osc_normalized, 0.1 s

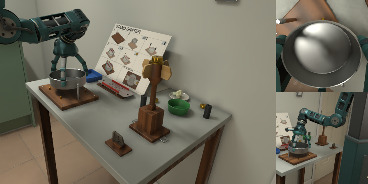R 302 231 87, 0 -1 -100, 72 -69 1, 144, tips 0 -82 153, 69 40 153, -68 39 153. Base. Camera 300 -632 411, 32 85 -42, 94 -32 7

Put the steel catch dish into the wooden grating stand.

[-0.009, -0.003, -0.017, 0.006, 0.003, 0.006, -0.74, 0.000, 0.000, 0.000, 0.000, 0.000, 0.000, 0.000, 0.000, 0.000, 0.000, 0.000, 0.000]
